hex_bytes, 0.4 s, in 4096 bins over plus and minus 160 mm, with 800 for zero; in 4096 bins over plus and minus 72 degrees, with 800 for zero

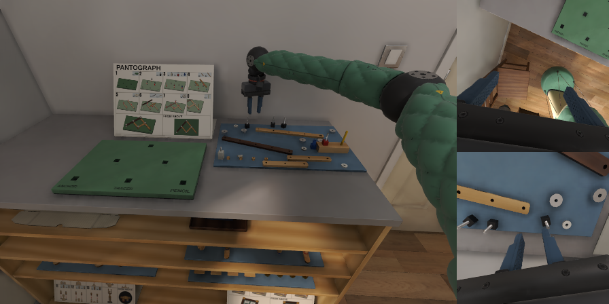R 114 377 866, 0 100 0, -97 0 -25, 31. L -591 -19 334, 0 100 0, 99 0 11, 110. Base. Head -6 34. Camera 466, 0 57 82, 100 0 0

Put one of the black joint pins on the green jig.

80C9268068018017FAB8B8037FD802800800800000800800800800800
